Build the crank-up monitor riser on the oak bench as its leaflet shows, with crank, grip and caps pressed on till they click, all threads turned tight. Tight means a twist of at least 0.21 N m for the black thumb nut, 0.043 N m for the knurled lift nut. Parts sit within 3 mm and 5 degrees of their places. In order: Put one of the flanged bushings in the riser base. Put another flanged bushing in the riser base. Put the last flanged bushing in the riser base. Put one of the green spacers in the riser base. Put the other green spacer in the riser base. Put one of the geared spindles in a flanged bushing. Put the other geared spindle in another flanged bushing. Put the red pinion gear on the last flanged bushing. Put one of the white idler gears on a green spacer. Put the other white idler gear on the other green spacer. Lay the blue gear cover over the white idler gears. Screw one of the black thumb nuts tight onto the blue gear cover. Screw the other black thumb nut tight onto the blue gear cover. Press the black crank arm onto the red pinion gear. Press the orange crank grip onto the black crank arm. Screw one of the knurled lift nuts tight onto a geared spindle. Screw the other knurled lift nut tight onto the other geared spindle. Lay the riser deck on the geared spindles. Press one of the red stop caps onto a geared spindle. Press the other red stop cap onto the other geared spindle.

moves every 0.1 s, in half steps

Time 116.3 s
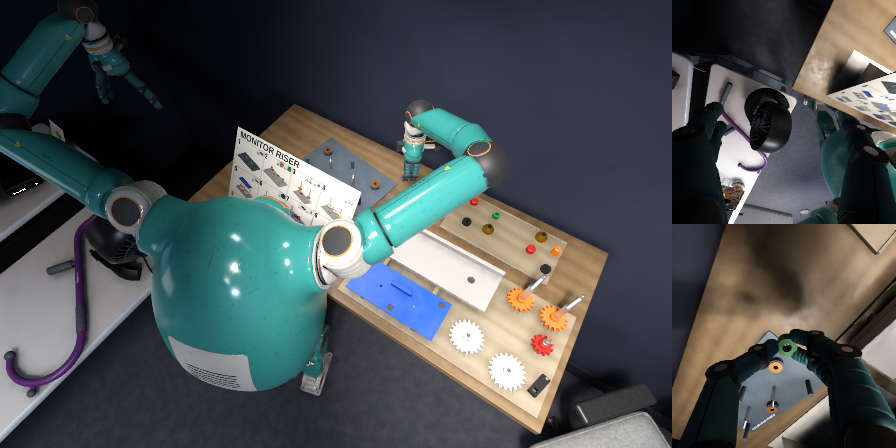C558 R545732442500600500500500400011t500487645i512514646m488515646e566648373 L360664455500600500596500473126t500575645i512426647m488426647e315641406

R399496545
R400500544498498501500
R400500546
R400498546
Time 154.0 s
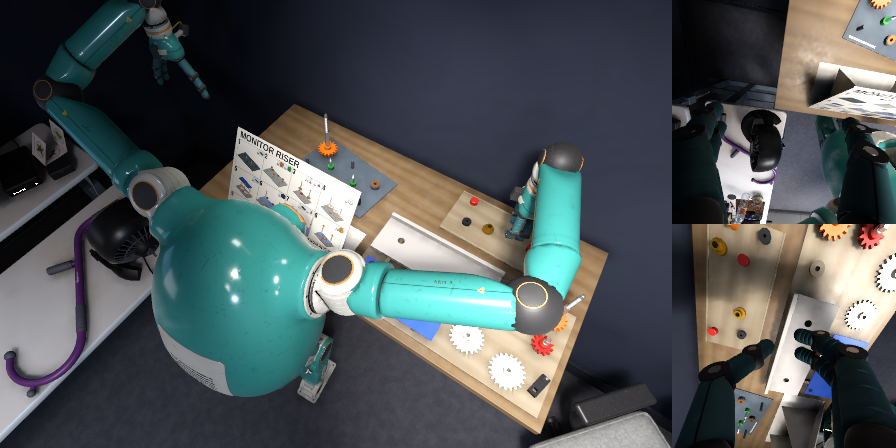C558 R601700366499600499469499405022t500480645i512519647m488519647e568650301 L392664467500600500586500449126t500575645i512426647m488426647e336641431

R565506416
R567508417500500497500
R567510417
R568512416
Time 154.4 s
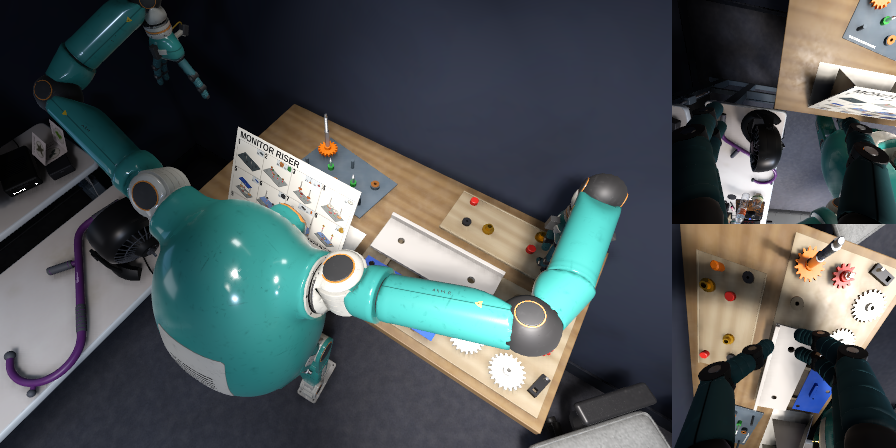C558 R615702348500600500469500405022t500480645i512519647m488519647e565651293 L392664467500600500586500449126t500575645i512426647m488426647e336641431

R568514416
R567516417
R559518426
R547520440
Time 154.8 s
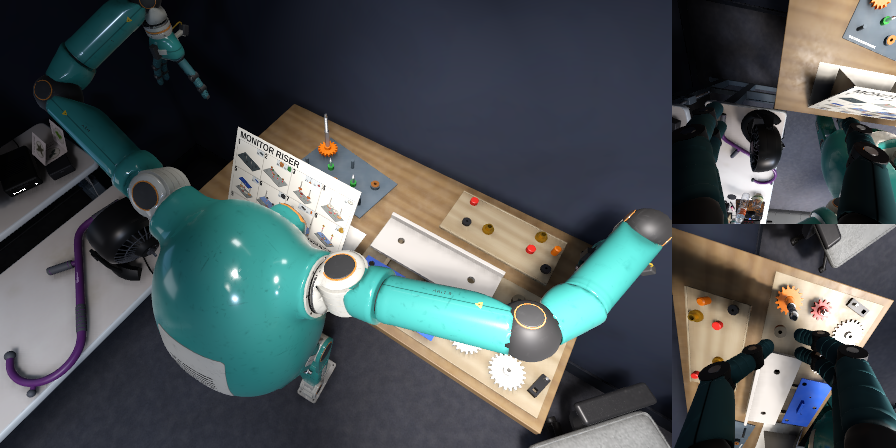C558 R628706331499600500469500405022t500480645i512519647m488519647e565651291 L392664467500600500586500449126t500575645i512426647m488426647e336641431

R531522460
R518520479
R508512491
R501504499
